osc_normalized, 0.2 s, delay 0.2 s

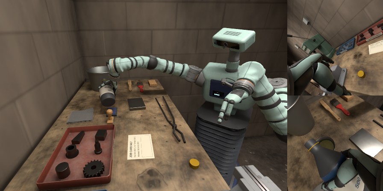R 611 -571 113, 48 -65 -59, -69 13 -71, 70, tips 11 -1 104, 19 84 105, 3 80 106. L 625 85 172, 33 -9 -94, -94 5 -33, 61, tips 13 11 103, 13 -89 104, 6 -36 62. Camera 1140 152 455, -72 -57 -40, -62 78 -1

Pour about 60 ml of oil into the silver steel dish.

[0.000, 0.000, 0.000, 0.000, 0.000, 0.000, -0.37, 0.000, 0.000, 0.000, 0.000, 0.000, 0.000, 0.000, 0.000, 0.000, 0.000, 0.000, 0.000, 0.000, 0.000, 0.000, -0.51, 0.000, 0.000, 0.000, 0.000, 0.000, 0.000, 0.000, 0.000, 0.000]
